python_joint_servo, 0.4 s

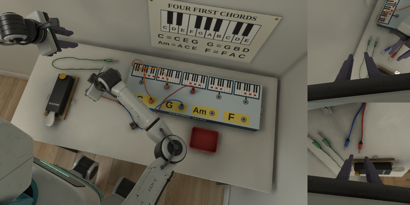R joints 75 10 -75 84 -96 68 161, 466 145 76, 1 56 -83, -100 2 0, 35. L joints 102 48 -75 104 -101 93 8, 554 225 258, 50 -2 -86, -62 -70 -35, 36. Torso joints 256. Base. Camera 246 -295 994, 28 18 -94, 45 -89 -3
right.servo_j([1.301, 0.166, -1.307, 1.465, -1.671, 1.189, 2.808])
right.gripper.move(0.035)
left.servo_j([1.784, 0.842, -1.317, 1.813, -1.758, 1.623, 0.143])
left.gripper.move(0.036)
torso.move(0.256)
base.move(0.000, 0.000, 0.000)

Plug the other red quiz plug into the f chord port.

right.servo_j([1.259, 0.166, -1.329, 1.450, -1.695, 1.153, 2.775])
left.servo_j([1.784, 0.841, -1.317, 1.812, -1.758, 1.622, 0.142])
